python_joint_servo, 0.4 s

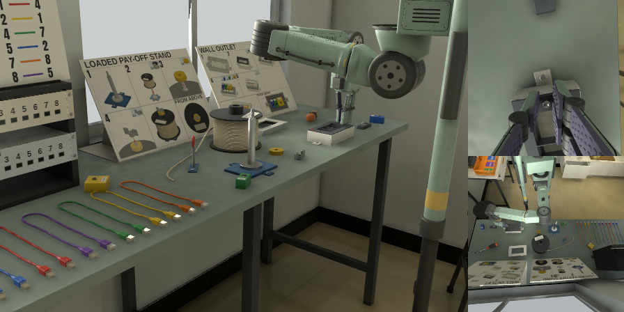R joints 8 99 92 113 83 85 -3, 424 -412 56, 0 0 -100, -89 46 0, 16. Torso joints 618. Base. Camera 94 1282 464, 37 -88 -31, -92 -39 1
arm.servo_j([0.140, 1.721, 1.604, 1.964, 1.441, 1.486, -0.048])
arm.gripper.move(0.016)
torso.move(0.618)
base.move(0.000, 0.000, 0.000)

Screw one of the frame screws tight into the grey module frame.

arm.servo_j([0.132, 1.759, 1.630, 1.961, 1.418, 1.446, -1.018])
